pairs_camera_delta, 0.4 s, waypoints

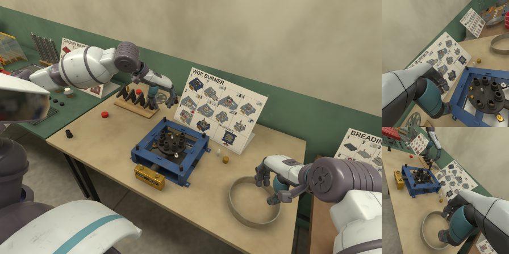R 223 185 603, -6 74 67, -14 -67 73, 36, tips 21 30 153, 33 87 155, 9 86 154. L -126 -100 913, -6 73 68, -91 24 -34, 34, tips 21 -31 153, 33 -85 154, 9 -85 155. Base. Camera 768, 6 -73 -68

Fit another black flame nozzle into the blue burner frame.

R: position x=+0 y=+0 z=+0 grip=+1 thumb thumb_x=+0 thumb_y=+0 thumb_z=+0 index index_x=+0 index_y=+0 index_z=+0 middle middle_x=+0 middle_y=+0 middle_z=+0 | L: position x=+12 y=-103 z=+117 rotation rx=+0.4 ry=-2.5 rz=-2.0 thumb thumb_x=+1 thumb_y=+1 thumb_z=+0 index index_x=+0 index_y=+0 index_z=+0 middle middle_x=+0 middle_y=+0 middle_z=+0 | base forward=+0 left=+0 turn_left=+0.0
